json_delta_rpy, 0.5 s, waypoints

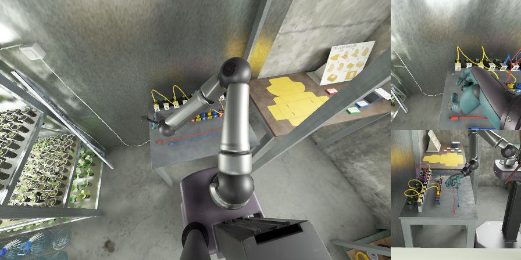R 508 289 197, 20 57 -80, 96 -27 5, 11, tips 17 28 107, 17 66 108, 6 44 74, -10 40 66, -21 39 59. Base. Head -12 58. Camera 9 139 857, 52 -11 -85, -21 -98 0

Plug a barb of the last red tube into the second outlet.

{"arm": {"position": {"x": -39.2, "y": 5.0, "z": -162.1}, "rotation": {"roll": -12.5, "pitch": 6.3, "yaw": 19.7}, "thumb": {"thumb_x": 0.0, "thumb_y": -0.1, "thumb_z": 0.0}, "index": {"index_x": -0.6, "index_y": 0.4, "index_z": 0.4}, "middle": {"middle_x": 0.0, "middle_y": 0.1, "middle_z": 0.2}, "ring": {"ring_x": -0.1, "ring_y": 0.1, "ring_z": -0.6}, "little": {"little_x": -0.6, "little_y": 0.0, "little_z": 0.4}}, "base": {"forward": 0.0, "left": 0.1, "turn_left": 0.0}}
